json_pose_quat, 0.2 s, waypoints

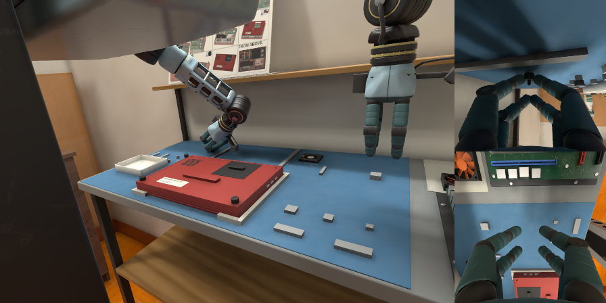R 368 -228 927, 0 0 -100, -100 0 0, 26, tips 19 -21 131, 19 21 131, -19 21 131, -19 -21 131. L 544 322 835, 19 76 -62, -97 24 0, 11, tips 18 12 131, 19 -15 131, -19 -5 131, -19 7 130. Base. Camera -114 -250 1073, 76 57 -30, 57 -81 -11
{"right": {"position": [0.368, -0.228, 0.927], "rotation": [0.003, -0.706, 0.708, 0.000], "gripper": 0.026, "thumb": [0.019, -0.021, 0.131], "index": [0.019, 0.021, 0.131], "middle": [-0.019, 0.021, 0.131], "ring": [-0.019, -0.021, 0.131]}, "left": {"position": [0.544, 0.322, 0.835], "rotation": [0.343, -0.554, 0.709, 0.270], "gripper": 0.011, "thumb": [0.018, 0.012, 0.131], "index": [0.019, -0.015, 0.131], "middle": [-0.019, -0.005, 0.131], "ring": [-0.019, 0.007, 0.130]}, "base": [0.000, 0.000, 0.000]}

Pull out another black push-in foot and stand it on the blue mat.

{"left": {"position": [0.516, 0.326, 0.846], "rotation": [0.319, -0.567, 0.717, 0.250], "gripper": 0.000, "thumb": [0.018, 0.007, 0.129], "index": [0.019, -0.006, 0.128], "middle": [-0.019, 0.002, 0.127], "ring": [-0.019, -0.001, 0.127]}}
